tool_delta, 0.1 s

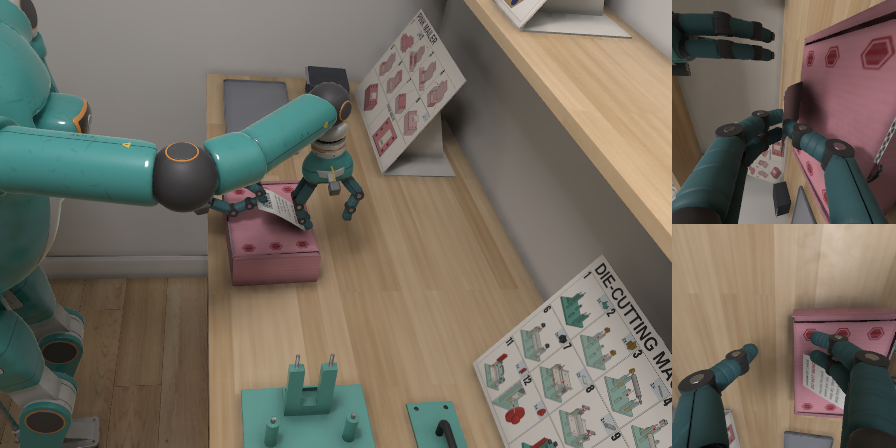R 80 754 976, 11 99 2, -97 11 -21, 58, tips 0 -38 145, 12 37 146, -12 37 147. L -52 772 1035, 94 26 21, -25 97 -6, 0, tips 0 6 144, 12 -6 146, -12 -6 146. Base. Camera 1723, 8 62 78, 99 -13 0

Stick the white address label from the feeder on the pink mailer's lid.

R468496509500500500501t500499500i500501500m500500500 L500513498496500500500t500483491i500517492m500518491 B500500500
